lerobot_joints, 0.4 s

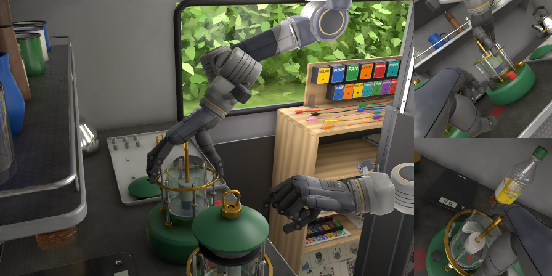R joints 24 68 -80 90 31 -82 84, 578 -50 143, 9 18 -98, 95 -30 3, 96, tips 15 -18 118, 22 115 119, 4 114 121, -12 109 120, -28 107 100. L joints 85 49 -127 111 -40 -10 80, 459 89 88, 52 -37 -77, -63 44 -64, 29, tips 15 -16 124, 15 -77 125, 6 -44 74, -10 -40 66, -21 -39 59. Torso joints 643. Base. Camera 858 524 503, -45 -80 -40, -87 50 0
{"right_j1.pos": 23.6, "right_j2.pos": 67.7, "right_j3.pos": -80.4, "right_j4.pos": 90.0, "right_j5.pos": 30.6, "right_j6.pos": -81.7, "right_j7.pos": 83.9, "right_grip.pos": 100, "right_thumb_x.pos": 15.3, "right_thumb_y.pos": -18.5, "right_thumb_z.pos": 118.4, "right_index_x.pos": 21.9, "right_index_y.pos": 115.1, "right_index_z.pos": 118.8, "right_middle_x.pos": 3.6, "right_middle_y.pos": 113.8, "right_middle_z.pos": 120.6, "right_ring_x.pos": -12.3, "right_ring_y.pos": 109.3, "right_ring_z.pos": 120.2, "right_little_x.pos": -28.0, "right_little_y.pos": 107.0, "right_little_z.pos": 100.3, "left_j1.pos": 85.3, "left_j2.pos": 49.3, "left_j3.pos": -126.7, "left_j4.pos": 110.7, "left_j5.pos": -40.2, "left_j6.pos": -9.6, "left_j7.pos": 80.4, "left_grip.pos": 30, "left_thumb_x.pos": 14.8, "left_thumb_y.pos": -16.5, "left_thumb_z.pos": 124.5, "left_index_x.pos": 15.0, "left_index_y.pos": -77.2, "left_index_z.pos": 125.2, "left_middle_x.pos": 6.4, "left_middle_y.pos": -43.5, "left_middle_z.pos": 73.9, "left_ring_x.pos": -9.9, "left_ring_y.pos": -40.5, "left_ring_z.pos": 66.0, "left_little_x.pos": -21.0, "left_little_y.pos": -39.2, "left_little_z.pos": 59.5, "t1.pos": 643.3, "forward.pos": 0.0, "left.pos": 0.0, "turn_left.pos": 0.0}

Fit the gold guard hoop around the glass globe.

{"right_j1.pos": 24.2, "right_j2.pos": 66.4, "right_j3.pos": -82.7, "right_j4.pos": 89.4, "right_j5.pos": 29.3, "right_j6.pos": -79.4, "right_j7.pos": 85.1, "right_grip.pos": 100, "right_thumb_x.pos": 14.7, "right_thumb_y.pos": -15.0, "right_thumb_z.pos": 119.3, "right_index_x.pos": 21.1, "right_index_y.pos": 107.9, "right_index_z.pos": 121.4, "right_middle_x.pos": 3.6, "right_middle_y.pos": 112.3, "right_middle_z.pos": 121.0, "right_ring_x.pos": -12.4, "right_ring_y.pos": 109.1, "right_ring_z.pos": 120.2, "right_little_x.pos": -28.0, "right_little_y.pos": 106.9, "right_little_z.pos": 100.3, "left_j1.pos": 85.5, "left_j2.pos": 49.1, "left_j3.pos": -126.8, "left_j4.pos": 110.6, "left_j5.pos": -40.3, "left_j6.pos": -9.5, "left_j7.pos": 80.4, "left_grip.pos": 30, "left_thumb_x.pos": 14.6, "left_thumb_y.pos": -16.7, "left_thumb_z.pos": 124.4, "left_index_x.pos": 15.0, "left_index_y.pos": -77.3, "left_index_z.pos": 125.2, "left_middle_x.pos": 6.3, "left_middle_y.pos": -43.5, "left_middle_z.pos": 73.7, "left_ring_x.pos": -10.0, "left_ring_y.pos": -40.4, "left_ring_z.pos": 65.8, "left_little_x.pos": -20.6, "left_little_y.pos": -39.3, "left_little_z.pos": 59.5, "t1.pos": 643.8, "forward.pos": 0.1, "left.pos": 0.0, "turn_left.pos": 0.0}
